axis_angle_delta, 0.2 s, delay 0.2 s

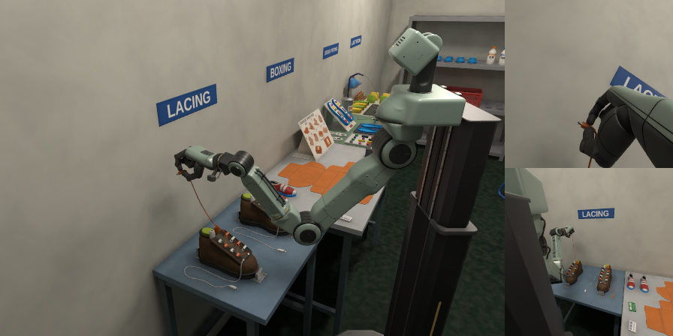R 797 -108 431, 63 -28 -72, 58 -45 68, 0, tips 23 44 129, 26 67 131, 8 55 74, -14 53 66. Base. Camera 508 1066 1002, 2 -90 -43, -100 -2 -1

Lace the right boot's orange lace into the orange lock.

position: 5.0 0.5 -6.9; rotation: -0.75 0.64 0.14 17.5; thumb: 0.3 2.6 -1.5; index: 0.5 -2.5 -2.1; middle: 0.0 -0.1 0.1; ring: 0.0 0.0 0.0
base: 0.0 0.0 0.0
